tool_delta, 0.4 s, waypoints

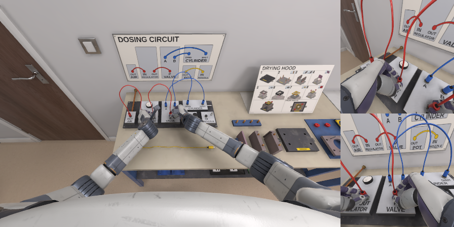R 5 692 482, -63 75 22, 26 -7 96, 0, tips 16 38 123, 16 60 126, 7 45 63, -10 43 56, -22 42 51. L -105 692 480, 38 75 55, 82 1 -57, 1, tips 15 -36 123, 16 -59 126, 7 -45 63, -11 -43 56, -22 -42 51. Base. Head 0 55. Camera 754, 0 82 58, 100 0 0

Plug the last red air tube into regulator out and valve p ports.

R498498502501500500499t502520491i504475489m500500500r500500500l500500500 L497503502499499500499t502479492i504522490m500499501r500500500l501500500 B500500500
